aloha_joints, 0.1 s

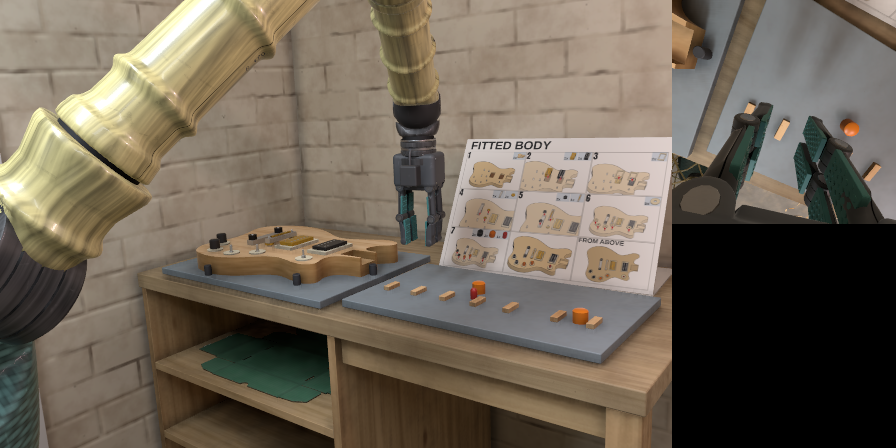R joints 143 30 16 94 -40 -58 19, 784 -356 1002, 1 1 -100, -1 -100 -1, 35. Torso joints 571. Camera -277 -815 1257, 84 51 -20, 50 -86 -6
[2.492, 0.523, 0.280, 1.645, -0.692, -1.015, 0.337, 0.31, 0.571]

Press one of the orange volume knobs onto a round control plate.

[2.495, 0.580, 0.248, 1.610, -0.715, -1.037, 0.256, 0.31, 0.572]
